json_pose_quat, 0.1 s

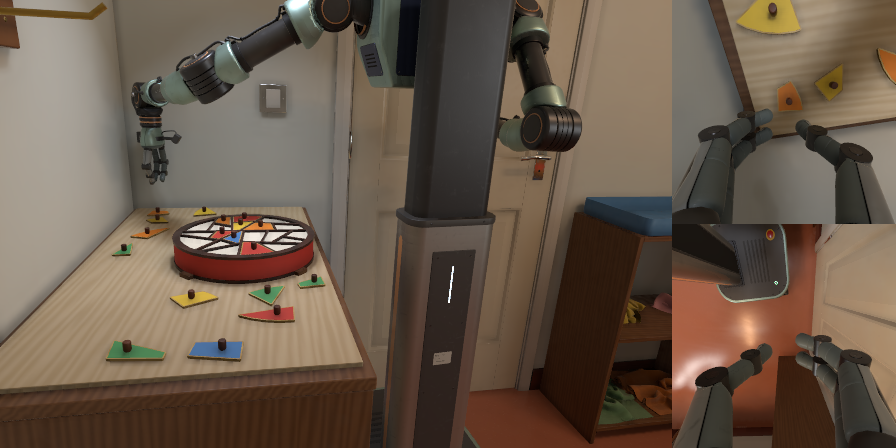R 180 -231 75, 0 0 -100, 100 -6 0, 25, tips 0 -22 146, 12 21 146, -12 21 146. L 400 679 119, 0 0 -100, -95 30 0, 25, tips 0 22 145, 12 -20 147, -12 -20 147. Base. Camera -980 488 382, 93 -25 -29, -25 -97 3
{"right": {"position": [0.180, -0.231, 0.075], "rotation": [0.001, 0.727, 0.687, 0.001], "gripper": 0.025, "thumb": [0.000, -0.022, 0.146], "index": [0.012, 0.021, 0.146], "middle": [-0.012, 0.021, 0.146]}, "left": {"position": [0.400, 0.679, 0.119], "rotation": [0.000, -0.593, 0.805, 0.001], "gripper": 0.025, "thumb": [0.000, 0.022, 0.145], "index": [0.012, -0.020, 0.147], "middle": [-0.012, -0.020, 0.147]}, "base": [0.000, 0.000, 0.000]}

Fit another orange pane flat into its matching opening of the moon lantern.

{"right": {"position": [0.181, -0.231, 0.075], "index": [0.012, 0.021, 0.147], "middle": [-0.012, 0.021, 0.147]}, "left": {"position": [0.399, 0.679, 0.115], "rotation": [0.000, -0.596, 0.803, 0.001], "gripper": 0.024, "thumb": [0.000, 0.021, 0.145], "middle": [-0.012, -0.020, 0.146]}}
